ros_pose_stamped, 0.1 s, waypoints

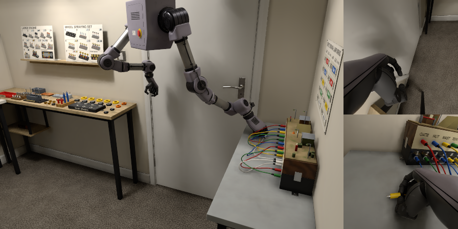R 500 -420 -4, 39 13 -91, 10 -99 -10, 0, tips 16 34 107, 21 53 108, 5 43 70, -11 40 62, -27 38 56. L 89 279 137, -48 3 -88, -88 2 48, 11, tips 15 -28 108, 22 -64 110, 5 -44 74, -11 -40 66, -27 -38 59. Base. Camera -612 -1334 646, 45 82 -35, 87 -49 -3
right_pose: {position: {x: 0.5004, y: -0.4199, z: -0.0037}, orientation: {x: -0.977, y: -0.042, z: -0.202, w: 0.057}}
right_gripper: {position: 0.0000}
right_thumb: {thumb_x: 0.0159, thumb_y: 0.0336, thumb_z: 0.1071}
right_index: {index_x: 0.0214, index_y: 0.0533, index_z: 0.1083}
right_middle: {middle_x: 0.0050, middle_y: 0.0434, middle_z: 0.0702}
right_ring: {ring_x: -0.0114, ring_y: 0.0399, ring_z: 0.0619}
right_little: {little_x: -0.0271, little_y: 0.0377, little_z: 0.0560}
left_pose: {position: {x: 0.0895, y: 0.2793, z: 0.1371}, orientation: {x: 0.676, y: -0.694, z: -0.184, w: 0.168}}
left_gripper: {position: 0.0106}
left_thumb: {thumb_x: 0.0154, thumb_y: -0.0285, thumb_z: 0.1085}
left_index: {index_x: 0.0225, index_y: -0.0643, index_z: 0.1097}
left_middle: {middle_x: 0.0050, middle_y: -0.0438, middle_z: 0.0740}
left_ring: {ring_x: -0.0113, ring_y: -0.0398, ring_z: 0.0659}
left_little: {little_x: -0.0270, little_y: -0.0376, little_z: 0.0593}
base: {forward: 0.0000, left: 0.0000, turn_left: 0.000}

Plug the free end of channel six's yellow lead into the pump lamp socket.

right_pose: {position: {x: 0.4983, y: -0.4199, z: -0.0071}, orientation: {x: -0.976, y: -0.043, z: -0.205, w: 0.053}}
right_thumb: {thumb_x: 0.0160, thumb_y: 0.0423, thumb_z: 0.1046}
right_index: {index_x: 0.0206, index_y: 0.0467, index_z: 0.1049}
right_middle: {middle_x: 0.0050, middle_y: 0.0434, middle_z: 0.0672}
right_ring: {ring_x: -0.0114, ring_y: 0.0399, ring_z: 0.0589}
right_little: {little_x: -0.0271, little_y: 0.0377, little_z: 0.0550}
left_pose: {position: {x: 0.0888, y: 0.2800, z: 0.1369}, orientation: {x: 0.677, y: -0.692, z: -0.185, w: 0.167}}
left_gripper: {position: 0.0099}
left_thumb: {thumb_x: 0.0147, thumb_y: -0.0282, thumb_z: 0.1081}
left_index: {index_x: 0.0226, index_y: -0.0641, index_z: 0.1097}
left_middle: {middle_x: 0.0050, middle_y: -0.0437, middle_z: 0.0734}
left_ring: {ring_x: -0.0115, ring_y: -0.0404, ring_z: 0.0652}
left_little: {little_x: -0.0266, little_y: -0.0376, little_z: 0.0583}
base: {forward: -0.0001, left: 0.0002, turn_left: 0.000}
